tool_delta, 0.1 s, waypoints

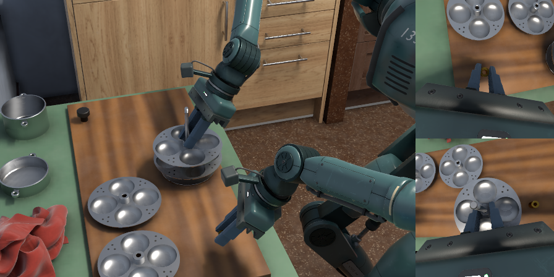R -42 737 972, -53 82 -23, -39 0 92, 20. L 29 770 731, -57 82 4, 8 1 100, 17. Base. Camera 1611, 0 60 80, 100 0 0

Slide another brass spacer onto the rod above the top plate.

R500500499499500499524 L508510499500500500484 B500500501
